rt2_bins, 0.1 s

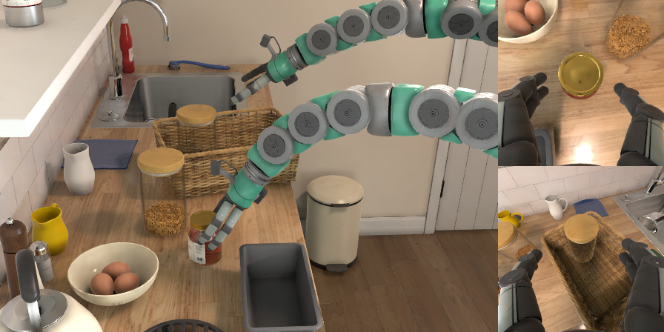R 849 -329 254, 81 -13 -57, -16 -99 0, 119, tips 0 -69 146, 12 67 146, -12 67 147. L 877 9 81, 57 -2 -82, -3 -100 0, 101, tips 0 59 146, 12 -58 147, -12 -58 147. Camera 717 1039 745, 8 -89 -45, -100 -9 0

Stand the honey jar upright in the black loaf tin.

0 128 128 128 128 128 128 15 128 128 128 128 128 128 128 128 128 131 128 123 128 128 128 68 128 124 129 128 131 129 128 131 129
